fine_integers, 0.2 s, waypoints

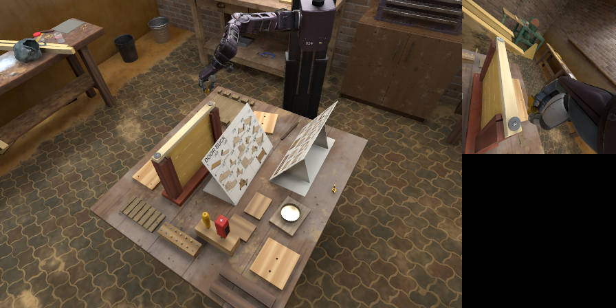R 567 -535 410, 7 -10 -99, 28 -95 12, 10, tips 13 24 104, 20 49 105, 5 45 105, -8 35 48, -16 30 49. Base. Camera 1628 -282 1232, -63 -11 -77, -7 99 -8
56732,-53544,41005,29965,4279,888,1023,1261,2414,10401,2020,4862,10507,473,4533,10453,-807,3526,4782,-1579,2961,4891,0,0,0

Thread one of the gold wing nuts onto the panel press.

56702,-53542,41032,29960,4280,888,0,1302,3121,10236,1921,4412,10334,467,4205,10295,-820,3538,4754,-1519,2962,4901,-120,-564,31
